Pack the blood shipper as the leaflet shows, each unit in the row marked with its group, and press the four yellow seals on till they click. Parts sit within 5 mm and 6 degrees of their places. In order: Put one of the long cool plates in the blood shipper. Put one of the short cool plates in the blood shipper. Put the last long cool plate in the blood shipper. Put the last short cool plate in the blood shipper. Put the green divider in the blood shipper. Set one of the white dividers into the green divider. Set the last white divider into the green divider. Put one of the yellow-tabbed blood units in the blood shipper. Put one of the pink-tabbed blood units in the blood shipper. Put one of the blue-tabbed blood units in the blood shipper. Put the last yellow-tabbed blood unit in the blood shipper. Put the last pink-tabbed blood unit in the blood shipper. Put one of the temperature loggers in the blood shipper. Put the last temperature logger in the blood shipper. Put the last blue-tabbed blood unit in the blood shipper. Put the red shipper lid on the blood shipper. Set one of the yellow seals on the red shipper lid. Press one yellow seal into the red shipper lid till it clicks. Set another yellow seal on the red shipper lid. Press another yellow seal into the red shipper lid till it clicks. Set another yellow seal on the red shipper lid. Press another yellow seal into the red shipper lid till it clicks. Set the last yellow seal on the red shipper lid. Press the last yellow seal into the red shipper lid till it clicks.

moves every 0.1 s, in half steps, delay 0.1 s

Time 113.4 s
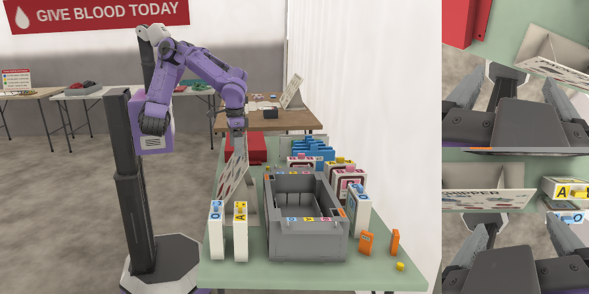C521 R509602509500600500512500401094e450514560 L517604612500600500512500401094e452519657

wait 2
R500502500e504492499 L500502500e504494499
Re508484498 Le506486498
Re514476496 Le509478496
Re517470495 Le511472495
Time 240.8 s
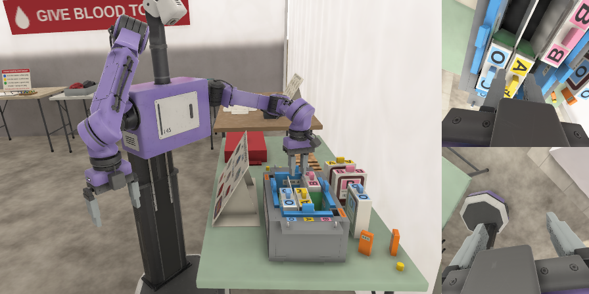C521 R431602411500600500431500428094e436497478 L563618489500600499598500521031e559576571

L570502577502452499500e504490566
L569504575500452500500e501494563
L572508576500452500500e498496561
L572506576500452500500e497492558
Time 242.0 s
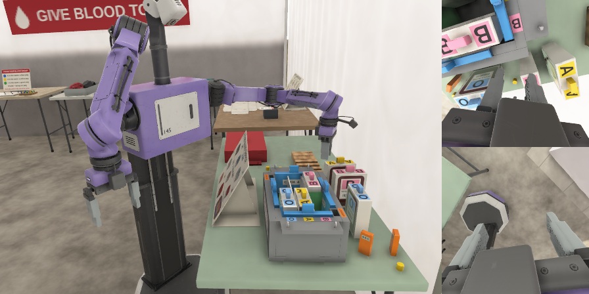C521 R431602411500600500431500428094e436498478 L600620528500600500547500588036e558570600

L570508577502452499500
L570510577502452499500
L571512574500452500500
L571514574499454498500
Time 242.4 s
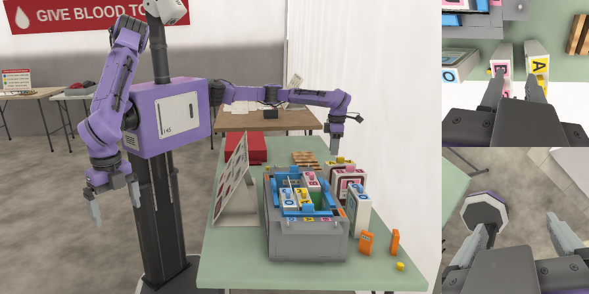C521 R431602411500600500431500428094e436497478 L612622542500600500520500598036e557570604

L563520566499458498500
L548530554501466497500
L532530534500478500500
L516520516500488500500
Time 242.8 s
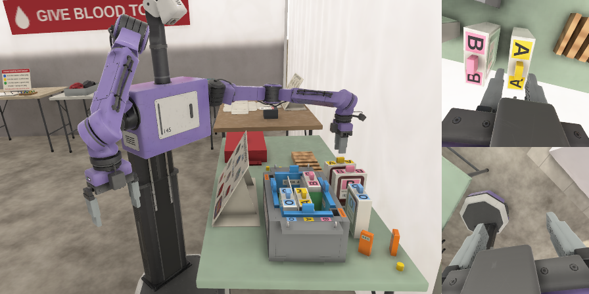C521 R431602411500600500431500428094e436497478 L623627553500600500495500600036e556570604

hold
hold
hold
L503524501
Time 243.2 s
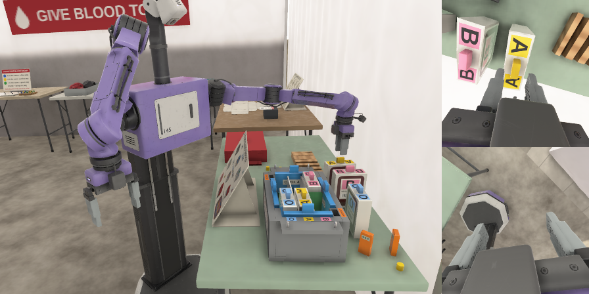C521 R431602411500600500431500428094e436497478 L624628554500600500492500600036e557570604

L503546501501502497500e499520496
L503560501
L502552499
L501534502
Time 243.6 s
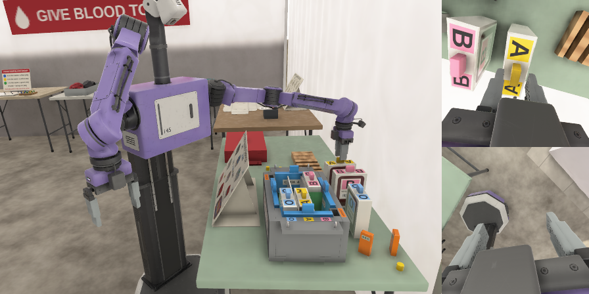C521 R431602411500600500431500428094e436497478 L624635554501600500493500600036e556572603

hold
hold
L500502500
hold
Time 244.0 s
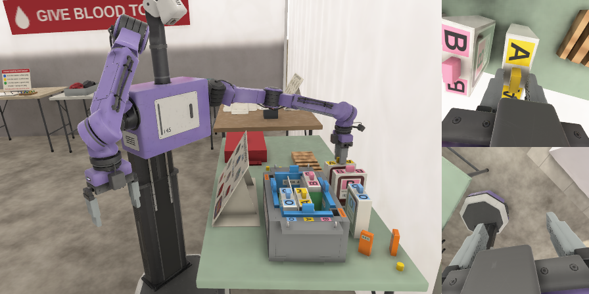C521 R431602411500600500431500428094e436497478 L624638554501600500493500600036e556574603

L500502500500500500464
hold
hold
hold
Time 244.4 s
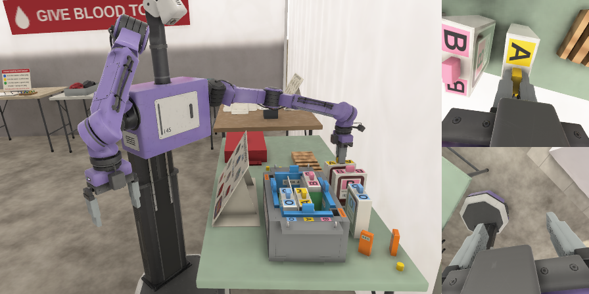C521 R431602411500600500431500428094e436497478 L624638554501600500493500600014e556574603

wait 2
L500488500
L500474500
L500446500
L497420499
L497390499
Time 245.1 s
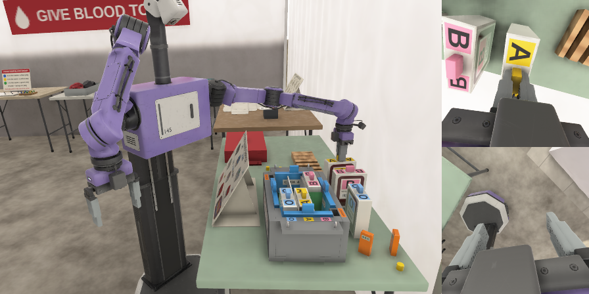C521 R431602411500600500431500428094e436497478 L625634554500600501493499600014e556573603

L497372499e503472503
L499362498
L499366498
L496376495497498499500
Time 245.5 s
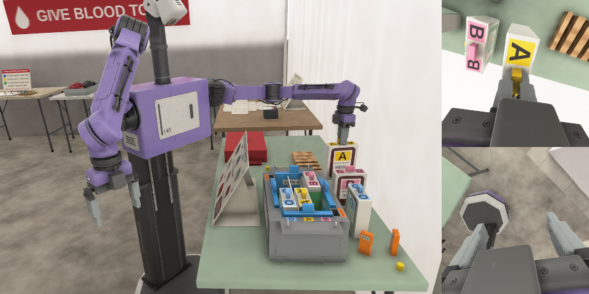C521 R431602411500600500431500428094e436497478 L624613554500600501493499600014e557568603

L489392491497494499500
L475410481499482498500
L461424470499468498500
L448440460499458498500
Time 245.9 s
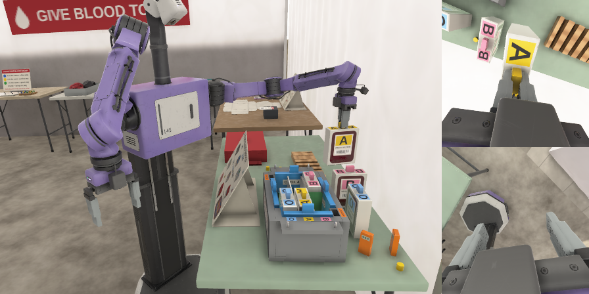C521 R431602411500600500431500428094e436497478 L622596552500600501487499599014e558562602

L439450452497454499500
L434460449500454500500
L433464448500454500500e498488501
L431468448500454500500e499490498
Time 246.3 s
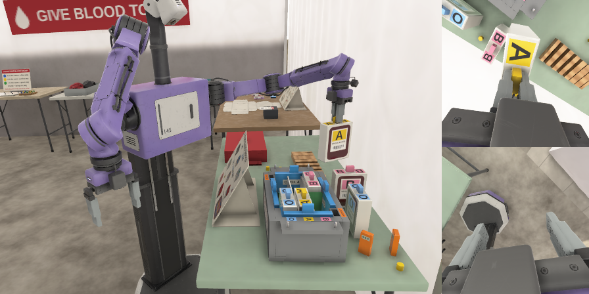C521 R431602411500600500431500428094e436498478 L611588544500600501458499591014e557557603

L431472446497454499500
L430474444498454501500
L428476445498452501500
L428476445500452500500
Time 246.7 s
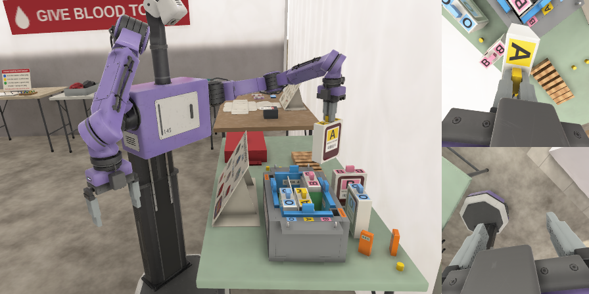C521 R431602411500600500431500428094e436498478 L601585536500600500438500578014e557556603

L428476445500454500500
L431476446500454500500
L429478447498454501500e505482475
L429480447498454501500
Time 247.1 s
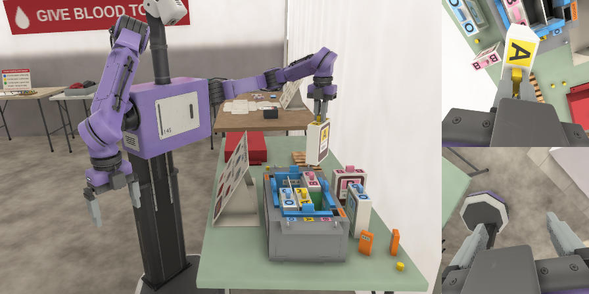C521 R431602411500600500431500428094e436498478 L589581526500600501419500558014e557552600

L429482447500454500500
L431486446500454500500
L431490446500454500500
L431500448500456500500
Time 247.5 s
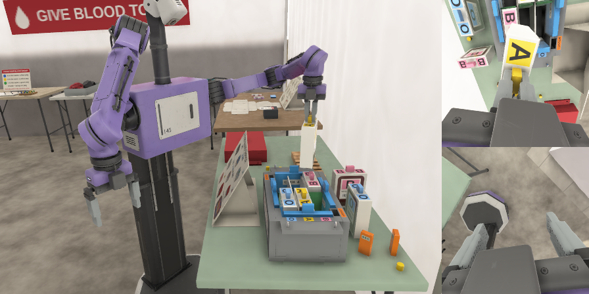C521 R431602411500600500431500428094e436497478 L577579517500600500406500533014e558548596

L437512453500458500500
L454530466500468500500e505508482
L473542481500478500500e505518490
L487534493e504518499
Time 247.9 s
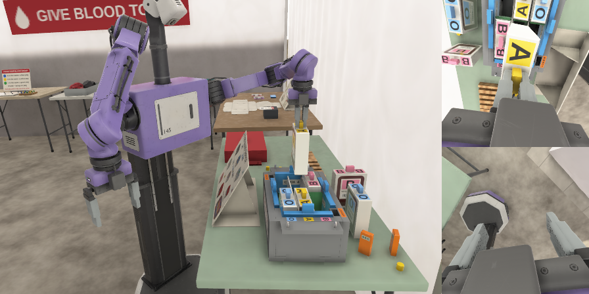C521 R431602410500600500431500428094e436497478 L567584509500600500400500509014e559547591

L496518499500496500500e501506502
hold
L498496501
hold
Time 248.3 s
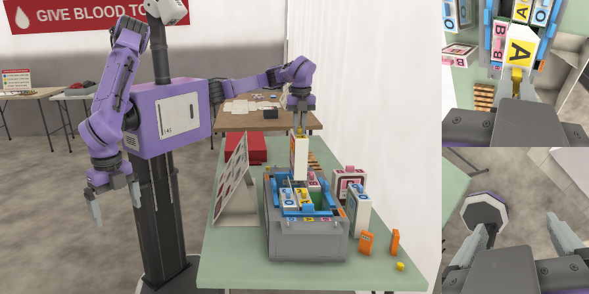C521 R431602411500600500431500428094e436498478 L566587509500600500400500508014e559548591

L501498502
L501514504
L501534504502500499500
L499544504
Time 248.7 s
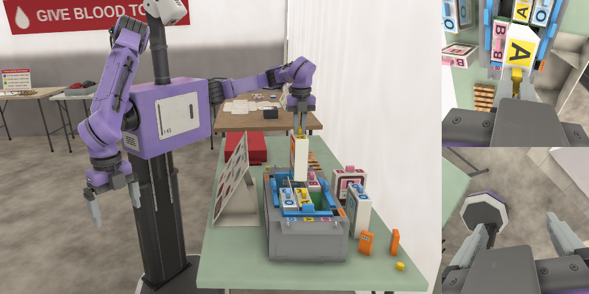C521 R431602410500600500431500428094e436498478 L567589509500600500400500508014e559549592

L499544503
L498538501
L498538501
L498546501
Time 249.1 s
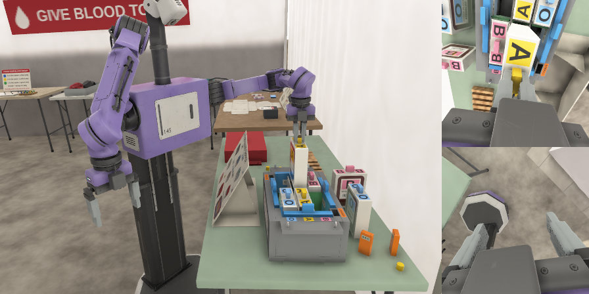C521 R431602410500600500431500428094e436498478 L567596509501600501400501508014e559551592

L498558501e503530503
L499570503
L499576503
L499572503
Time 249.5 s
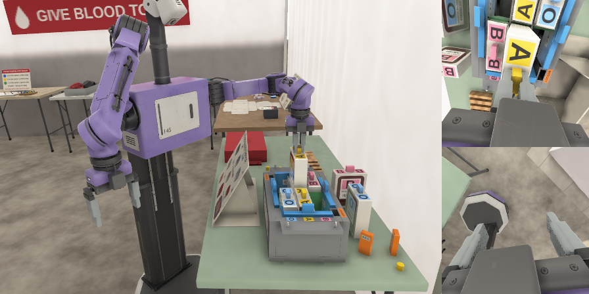C521 R431602410500600500431500428094e436497478 L567607509501600501400501508014e560555593

L499564503
L498556501
L498556501
L498562501e499528498
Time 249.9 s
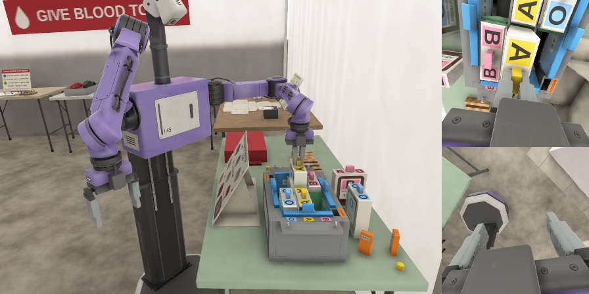C521 R431602411500600500431500428094e436497478 L567619510501600501400501508014e560560593

L499566503
L499558503
L498542501
L498520501
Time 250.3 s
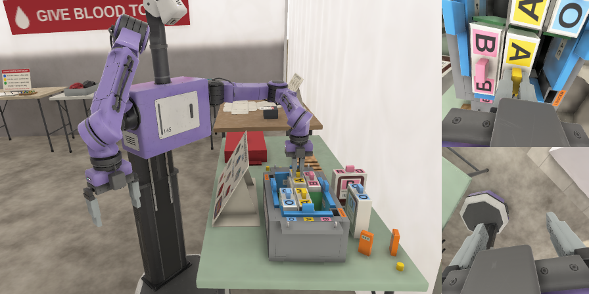C521 R431602411500600500431500428094e436497478 L567631510501600501400500508014e560564592

L496506501
hold
hold
hold
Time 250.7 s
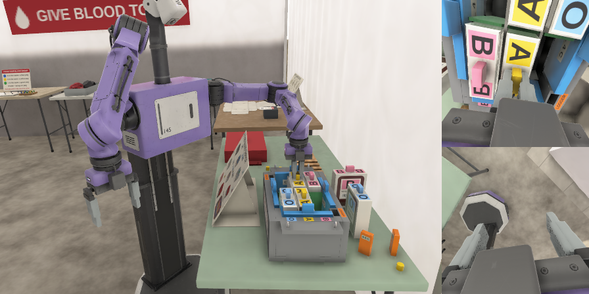C521 R431602410500600500431500428094e436497478 L567633510501600501400501508014e560565592

L500502500501498502517
hold
hold
L498500501
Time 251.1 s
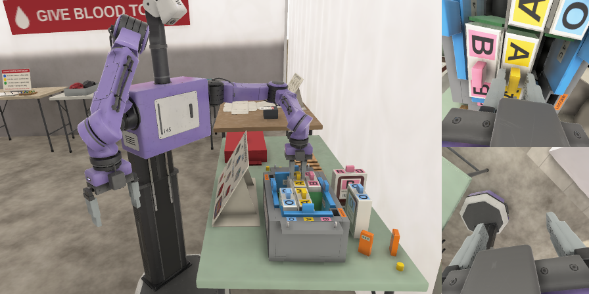C521 R431602411500600500431500428094e436497478 L567633510500600501400500507031e560565592

L500496500
L500472500
L503448501
L510432505
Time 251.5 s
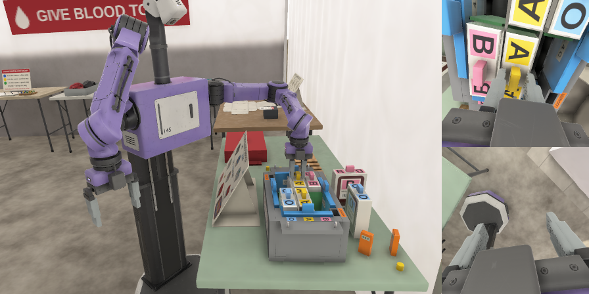C521 R431602411500600500431500428094e436497478 L567629510500600501400500507031e560564592

L524432509e499482509
L552446519
L578462528
L604480539500498500500
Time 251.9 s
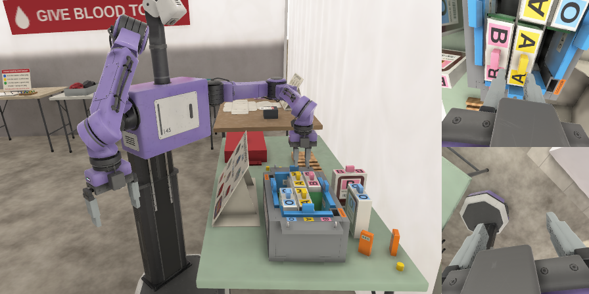C521 R430602411500600500431500428094e436497478 L572620512500600501400500507031e560561594

L619494545500498500523
L628504548500496500500e500508506
Re499502504 L630510547e501514496
L630516547499498498500e502518485
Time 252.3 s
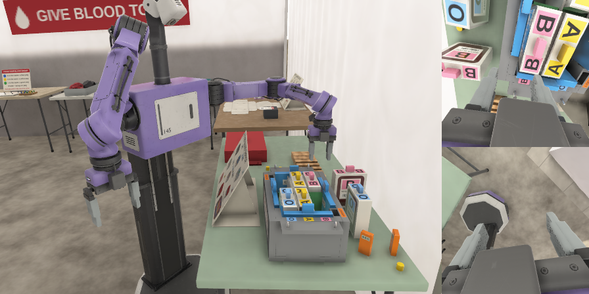C521 R431602411500600500431500428094e436498478 L592619519500600501400499505054e559561596

L630520547499498498500
L626524547
L616528543499498498500
L592534534499498498500
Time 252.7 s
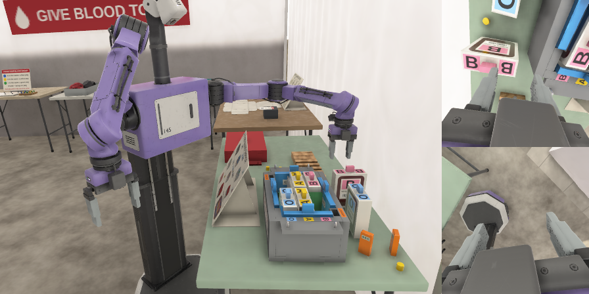C521 R431602411500600500431500428094e436497478 L617623528499600500400499504054e560564589

L564538524
L535528512
hold
L504504501
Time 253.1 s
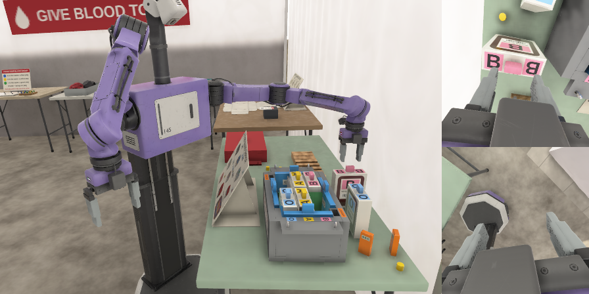C521 R431602411500600500431500428094e436497478 L625628531499600500400499504054e561565584

hold
hold
L502524499
L503548501
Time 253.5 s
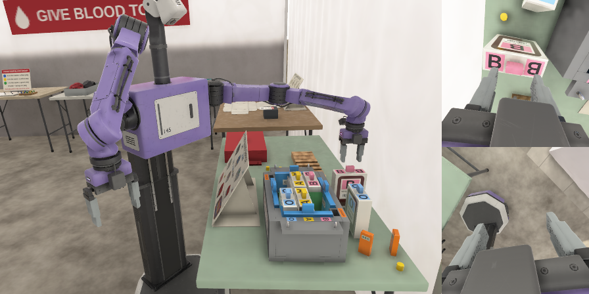C521 R431602411500600500431500428094e436497478 L625628531500600500400500504054e561566584

L502560499500498500500
L502552499e496526493
L500534500
hold
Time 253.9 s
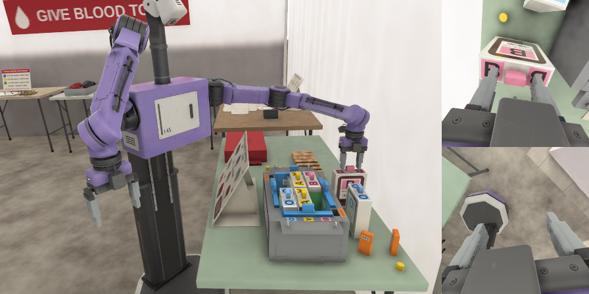C521 R431602411500600500431500428094e436497478 L626637531500600500400500503054e560569582

L500504500
hold
L500500500499500498460
L500502500499500498460
L500502500500500500460
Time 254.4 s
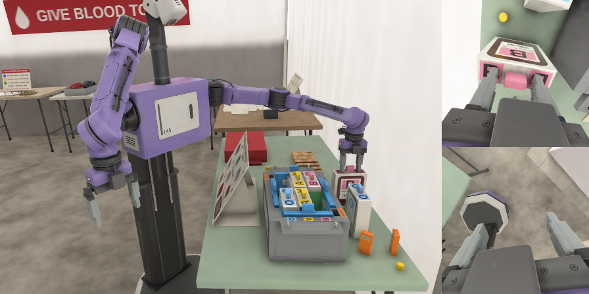C521 R431602411500600500431500428094e436498478 L626638531500600500400500503042e560570582

L500502500500500500490
L500502500500500500490
L500502500500500500490
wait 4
L500490500
L500474500
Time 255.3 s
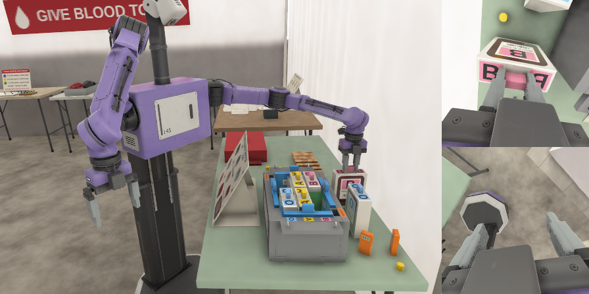C521 R430602411500600500431500428094e436498478 L626638531500600500400500503032e560570582

L500444500
L497414499
L497380499
L497364499e499456509
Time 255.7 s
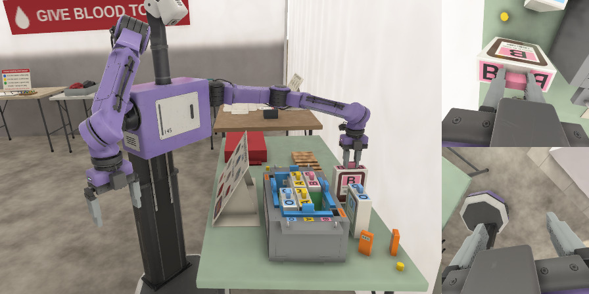C521 R431602411500600500431500428094e436498478 L626632531500600500400500503032e560567583

L500356500
L499362498
L494376494497496499500
L487392485499490498500
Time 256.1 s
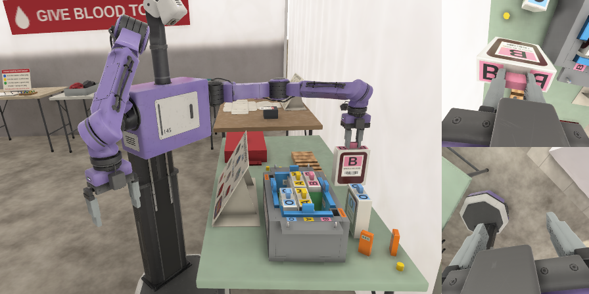C521 R431602411500600500431500428094e436498478 L626609531500600501400500503032e561559584

L474414470499476498500
L463430457499464498500
L454444445497456499500e497478490
L448454441500452500500
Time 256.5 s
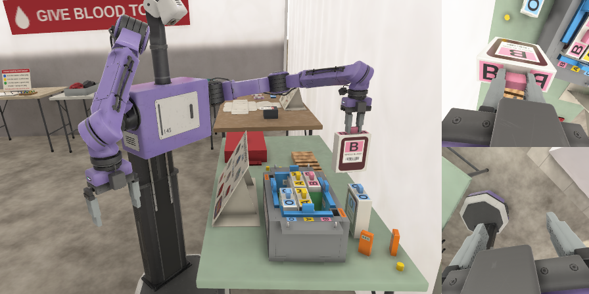C521 R431602411500600500431500428094e436498478 L622594527500600500400500491032e560552582

L445462440500452500500
L445466438500452500500
L444470436497452499500
L444472436497452499500
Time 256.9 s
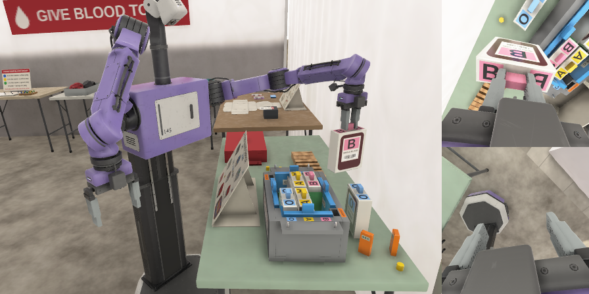C521 R431602411500600500431500428094e436498478 L614588517500600501407500463032e560548579

L442474436500452500500e494480473
L442476436500452500500e494482468
L442478436500452500500
L444478436500452500500
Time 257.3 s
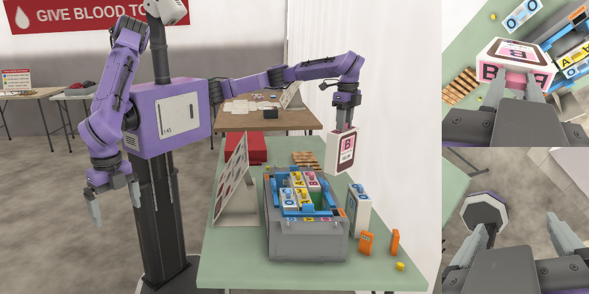C521 R431602411500600500431500428094e436497478 L604584506500600501422500438032e559545575

L444476436500452500500
L442478436500452500500
L442478436499454498500e485478459
L442482436497454499500
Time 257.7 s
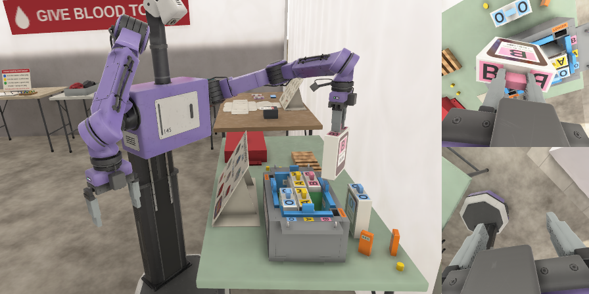C521 R431602410500600500431500428094e436497478 L595581495500600501443501418032e557540568

L442486436497452499500
L442490436498452501500
L443500438500452500500
L448510441500456500500e481494453
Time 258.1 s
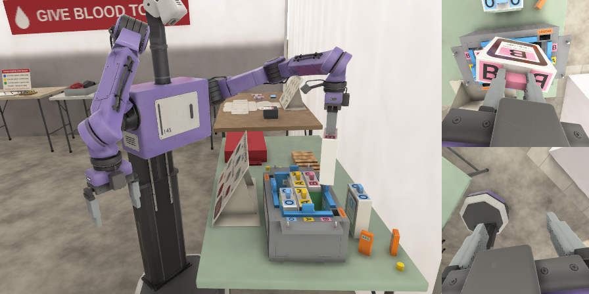C521 R431602411500600500431500428094e436497478 L584579482500600500472500404032e552536559

L461530456500464500500
L477542474500476500500
L489534493
L496516499
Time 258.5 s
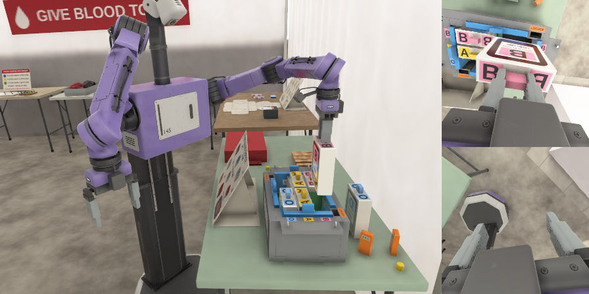C521 R431602410500600500431500428094e436498478 L578584475500600500491500400032e551537555

hold
L498496501500500500500
hold
L498500501
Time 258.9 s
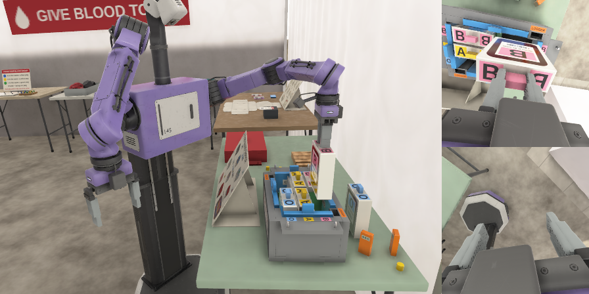C521 R431602411500600500431500428094e436498478 L577587475500600500493500400032e551537555

L499514503
L497532505500498500500
L497542505
L497542505
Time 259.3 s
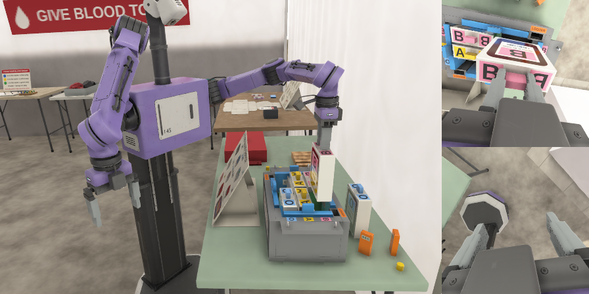C521 R431602410500600500431500428094e436498478 L577589475500600500493500400032e552538555

L499538503e509522501
L498538501
L498548501
L498556501
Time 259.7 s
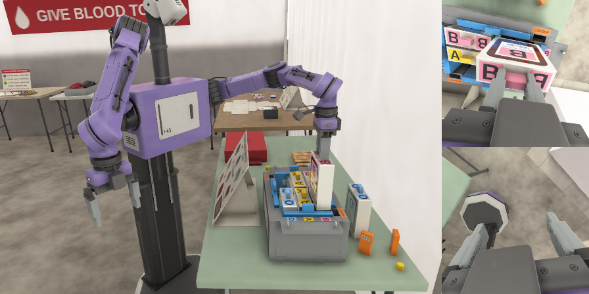C521 R431602410500600500431500428094e436498478 L577597475500600500494500400032e553542556

L499570503
L499574503e508534498
L499574503e507538496
L498564501
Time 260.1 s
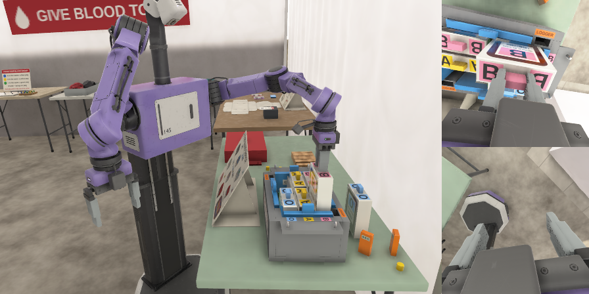C521 R431602410500600500431500428094e436498478 L577609475500600500494500400032e555546556

L498556501
L498554501
L497560503
L499564503
